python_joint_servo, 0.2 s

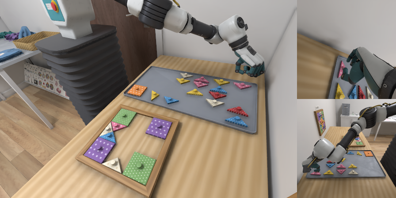R joints -16 71 60 41 -56 88, 224 -820 56, 0 0 -100, -14 -99 0, 11, tips 17 28 107, 17 65 108, 6 44 74, -10 40 66, -22 39 60. Torso joints 335. Base. Camera -449 -820 440, 57 50 -65, 58 -80 -11
arm.servo_j([-0.276, 1.233, 1.044, 0.709, -0.969, 1.537])
arm.gripper.move(0.011)
arm.move_thumb(0.017, 0.028, 0.107)
arm.move_index(0.017, 0.065, 0.108)
arm.move_middle(0.006, 0.044, 0.074)
arm.move_ring(-0.010, 0.040, 0.066)
arm.move_little(-0.022, 0.039, 0.060)
torso.move(0.335)
base.move(0.000, 0.000, 0.000)

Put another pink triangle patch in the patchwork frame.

arm.servo_j([-0.280, 1.195, 1.018, 0.677, -0.970, 1.584])
arm.move_little(-0.021, 0.039, 0.059)
